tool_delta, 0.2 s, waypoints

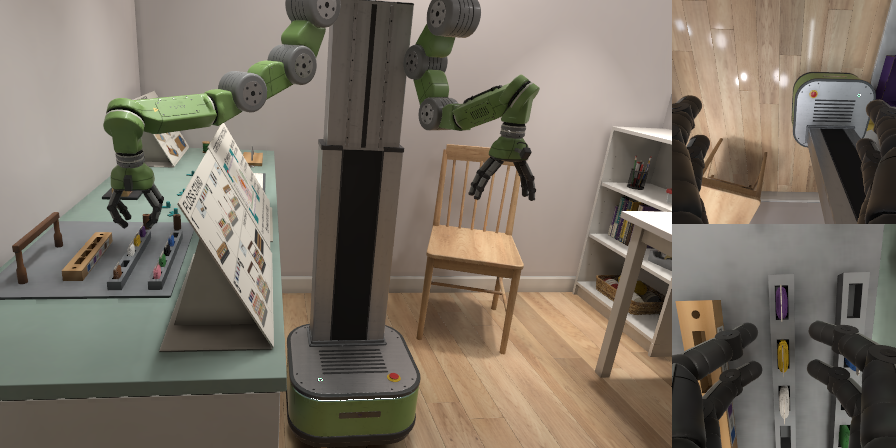R -457 420 1156, -3 98 20, 99 0 14, 40, tips 18 -28 146, 18 28 146, -18 28 146, -18 -28 146. L 455 330 1263, 0 100 0, -99 0 -13, 126, tips 18 74 147, 18 -74 147, -18 -74 147, -18 74 147. Base. Camera 502, 2 33 94, 100 -6 0

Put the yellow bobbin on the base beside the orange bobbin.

R495500517500500500500t500499500i500500500m500501500r500499500 L500500500 B500500500
